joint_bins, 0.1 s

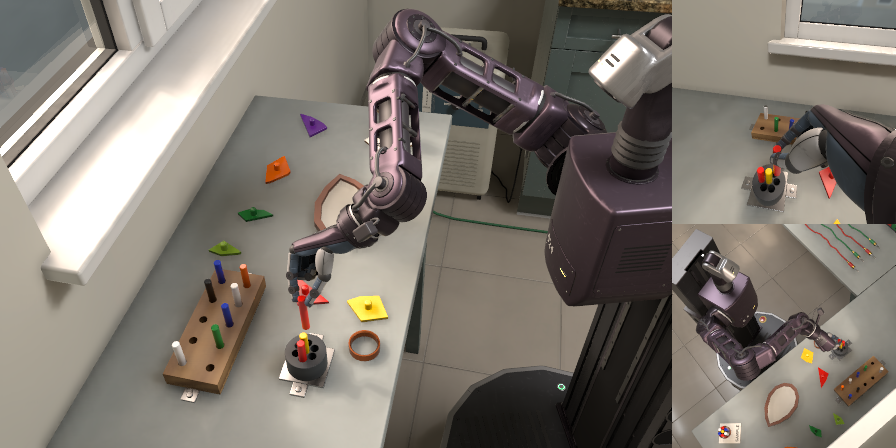R joints 123 17 -112 113 63 -67 148, 520 69 148, 29 51 -81, 87 -49 0, 1, tips 13 29 105, 13 49 106, 5 37 56, -8 34 50, -18 34 45. Torso joints 546. Base. Camera 477 672 874, -1 -72 -70, -100 7 -5

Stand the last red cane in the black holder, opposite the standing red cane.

124 127 126 129 122 127 133 0 128 128 128 128 128 128 128 128 128 128 128 128 128 128 128 128 128 128 128
